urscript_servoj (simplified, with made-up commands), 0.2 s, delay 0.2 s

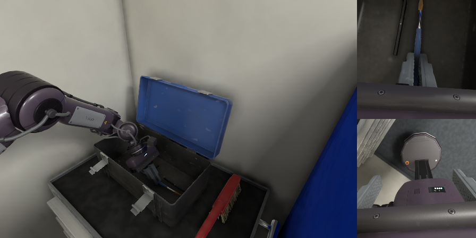R joints 163 6 -125 81 77 108 -50, 306 36 455, 0 0 -100, 0 -100 0, 110. L joints 125 49 136 67 64 34 -60, 450 590 24, 41 -38 -83, -68 -74 1, 7. Torso joints 779. Camera 460 125 556, 13 85 -51, 99 -15 0
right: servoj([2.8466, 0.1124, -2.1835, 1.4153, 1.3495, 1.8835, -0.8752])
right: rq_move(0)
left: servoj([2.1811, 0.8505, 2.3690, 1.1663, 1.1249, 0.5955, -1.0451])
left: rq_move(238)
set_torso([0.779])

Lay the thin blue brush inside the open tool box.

right: servoj([2.8455, 0.1133, -2.1829, 1.4149, 1.3479, 1.8846, -0.8764])
left: servoj([2.1731, 0.8576, 2.3831, 1.1654, 1.1112, 0.5962, -1.0548])
left: rq_move(201)
